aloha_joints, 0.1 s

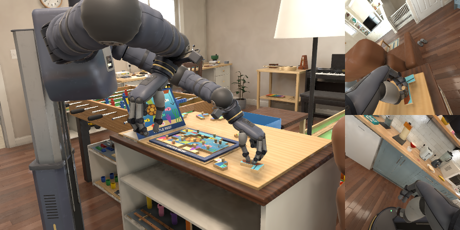R joints 104 62 -112 137 -70 108 39, 266 -296 254, 0 0 -100, -81 -59 0, 19, tips 15 30 124, 24 64 125, 6 64 126, -10 41 66, -22 39 59. L joints 60 7 -85 74 34 -55 48, 575 -97 71, 1 0 -100, -87 49 0, 5, tips 15 -36 125, 24 -57 126, 6 -56 125, -10 -41 64, -22 -39 58. Torso joints 817. Base. Camera 328 -1005 473, 0 97 -25, 100 -1 -5
[1.045, 0.121, -1.484, 1.292, 0.586, -0.967, 0.846, 0.05, 0.015, -0.036, 0.125, 0.024, -0.057, 0.126, 0.006, -0.056, 0.125, -0.010, -0.041, 0.064, -0.022, -0.039, 0.058, 1.812, 1.083, -1.952, 2.394, -1.221, 1.886, 0.686, 0.19, 0.015, 0.030, 0.124, 0.024, 0.064, 0.125, 0.006, 0.064, 0.126, -0.010, 0.041, 0.066, -0.022, 0.039, 0.059, 0.817, 0.000, 0.000, 0.000]

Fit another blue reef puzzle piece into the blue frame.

[1.067, 0.275, -1.472, 1.461, 0.630, -0.990, 0.822, 0.00, 0.015, -0.039, 0.124, 0.024, -0.055, 0.125, 0.006, -0.055, 0.125, -0.010, -0.041, 0.063, -0.021, -0.039, 0.058, 1.813, 1.079, -1.950, 2.393, -1.217, 1.886, 0.689, 0.20, 0.014, 0.030, 0.124, 0.024, 0.064, 0.125, 0.006, 0.064, 0.126, -0.010, 0.041, 0.066, -0.021, 0.039, 0.059, 0.816, 0.000, 0.000, 0.000]
